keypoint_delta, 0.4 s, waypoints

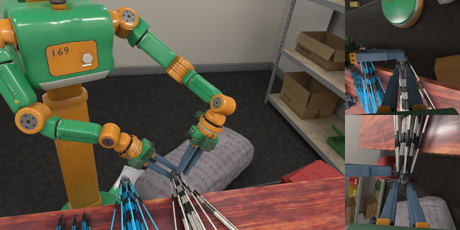R 27 617 617, 78 63 6, -60 77 -23, 17. L 60 585 594, -42 88 -21, 86 46 21, 13. Camera 636, 3 55 83, 100 -5 0

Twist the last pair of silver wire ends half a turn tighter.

R500500500490513496510487504 L499501500489494495511506500
